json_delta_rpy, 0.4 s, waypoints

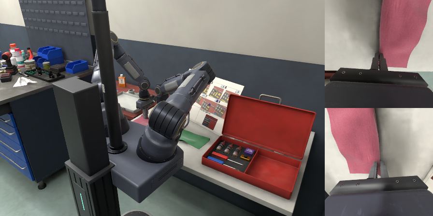R 418 129 16, 0 0 -100, 100 2 0, 8. L 415 273 16, -1 -1 -100, -100 -2 1, 2. Base. Camera -520 -688 741, 67 59 -45, 65 -76 -2

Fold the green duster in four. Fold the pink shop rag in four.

{"right": {"position": {"x": -0.2, "y": -0.4, "z": 0.3}, "rotation": {"roll": 0.0, "pitch": -0.2, "yaw": -0.1}, "grip": 0.22}, "left": {"position": {"x": -0.6, "y": -0.2, "z": 0.4}, "rotation": {"roll": 0.0, "pitch": -0.2, "yaw": 0.0}, "grip": 0.22}, "base": {"forward": 0.1, "left": 0.1, "turn_left": 0.0}}
